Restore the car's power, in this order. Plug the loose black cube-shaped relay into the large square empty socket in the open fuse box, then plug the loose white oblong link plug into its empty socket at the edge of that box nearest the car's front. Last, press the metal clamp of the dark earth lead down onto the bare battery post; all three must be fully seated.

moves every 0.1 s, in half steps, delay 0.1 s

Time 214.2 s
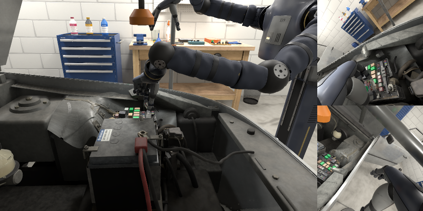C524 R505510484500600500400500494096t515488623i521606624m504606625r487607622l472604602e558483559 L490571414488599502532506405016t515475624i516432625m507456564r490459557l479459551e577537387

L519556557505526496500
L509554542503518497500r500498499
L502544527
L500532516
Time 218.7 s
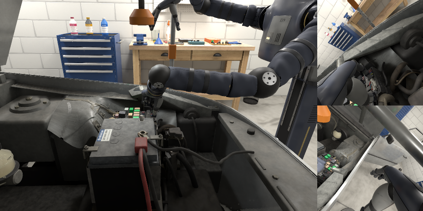C524 R505510484500600500400500495096t515488623i521606624m504606625r487607622l472604602e558483559 L494588428485599504510506401021t515478624i516428626m507456565r490458558l478459552e578544395

L500482500i500499500m500501505r500501504l501502503
L500488500t500501500m500500506l501502503
L500494500m500500506r500500504l501502503
Lm500500504r500500503l500500504
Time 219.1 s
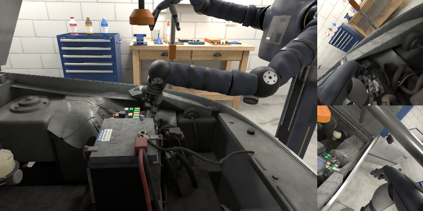C524 R505509484500600500400500494096t515488623i521606624m504606625r487607622l472604602e558483559 L494585428485599504510506401021t515478624i515428625m507456569r490459561l479461555e578543394

Lt501497501i500504500m500500503r500501504l500500504
Lt500489501i500512500
Lt500489500i500512500
Lt500488500i501511500
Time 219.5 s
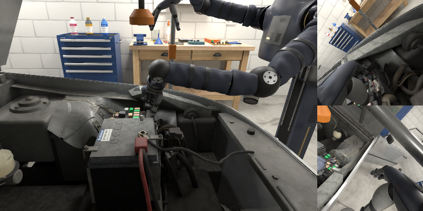C524 R505510484500600500400500494096t515488623i521606624m504606625r487607622l472604602e558483559 L494584428485599504510506401016t515475625i515431626m507456574r490460565l478461559e578543394

Lt501495499i501505499
Lt500499500i500503500
Lt500498499i500504499
Lt500492497i501509497m500500498r500500498l500499499
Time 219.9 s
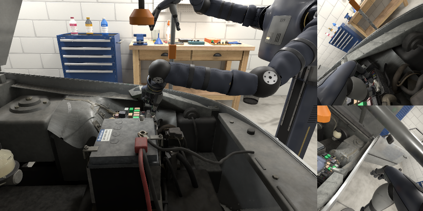C524 R505510484500600500400500494096t515488623i521606624m504606625r487607622l472604602e558483559 L494584428485599504510506401001t515465624i516442625m507456574r490460566l479461559e578543394

Lt500498500i500502500m499500500r500500501l501500500
L503496503494504500500t501495499i501505499m500500499r500500499l501500499
L505494503487508497500t500503501i500497501m500500501r500500501l500500501
L503498503t500502501i500496501m500500501
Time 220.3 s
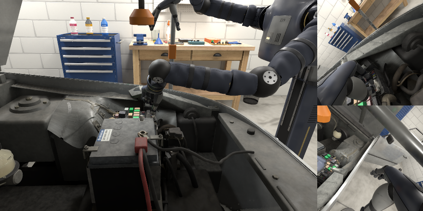C524 R505510484500600500400500494096t515488623i521606624m504606625r487607622l472604602e558483559 L494584428485599503509504400000t515462623i516447625m506456573r490460565l479461559e577543395

L501506502497502500500i499495501l500500501
L500510500
L500510500
L500510500
